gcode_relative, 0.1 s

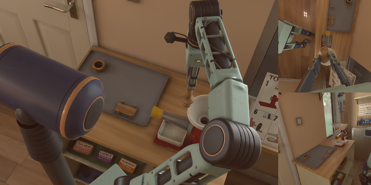R 413 155 454, 1 0 -100, 71 71 1, 30. Base. Camera -144 -233 1346, 37 43 -83, 75 -66 0

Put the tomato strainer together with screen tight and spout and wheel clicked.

G91 G1 X13.7 Y-13.0 Z-8.4 A0.0 B0.0 C0.0 S0.0
